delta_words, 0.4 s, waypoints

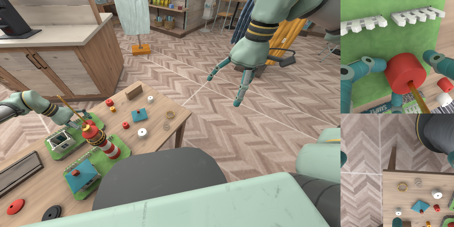R 217 256 324, 0 100 0, -92 0 -39, 142, tips 0 -82 147, 71 41 147, -71 41 147. L -489 553 349, 38 92 10, 26 -21 94, 63, tips 0 48 146, 21 -14 145, -39 -23 147. Base. Camera 1338, 0 79 62, 100 0 0

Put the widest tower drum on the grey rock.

R right 0m500500500 L left 12 up 10 near 3 close 8t500500500i490507503m500500500 B500500500
